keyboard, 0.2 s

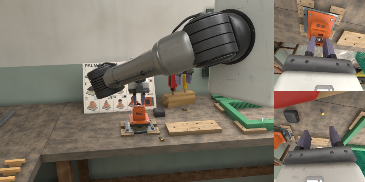R 248 386 1277, 0 100 0, 91 0 41, 56. L -1 416 1071, 0 100 0, 100 0 10, 26. Base. Camera 564, -1 32 95, 100 2 0

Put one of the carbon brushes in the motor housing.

L> d5 r21 s4 q1
